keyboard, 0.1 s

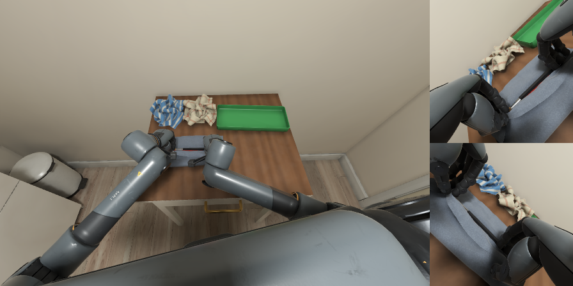R -18 614 353, 0 100 3, -19 -3 98, 28, tips 17 27 122, 26 72 124, 6 72 124, -15 70 121. L -177 592 363, 0 100 3, -14 3 -99, 0, tips 17 -41 122, 24 -56 125, 6 -54 123, -13 -50 121. Base. Head -13 56. Camera 1438, 0 83 55, 100 0 0

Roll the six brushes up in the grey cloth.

R> f1 x3 middle 0 -1 0
